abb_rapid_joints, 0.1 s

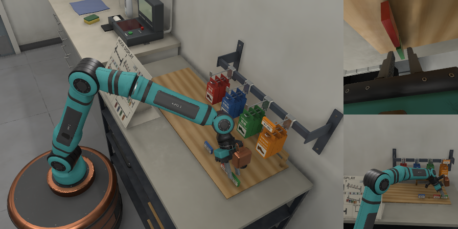R joints 55 18 90 -33 53 66, 467 -753 55, -15 -55 -82, 97 -26 0, 28. Base. Camera -208 -1056 1031, 51 51 -69, 72 -69 3
MoveAbsJ [55.1,18.3,89.8,-33.3,52.6,66.0], vmax, fine, tool0;
g_MoveTo 28.2;
Set_base [0.0,0.0,0.0];

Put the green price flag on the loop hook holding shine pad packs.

MoveAbsJ [55.7,19.4,90.0,-33.8,51.4,66.2], vmax, fine, tool0;
Set_base [0.1,-0.1,0.0];
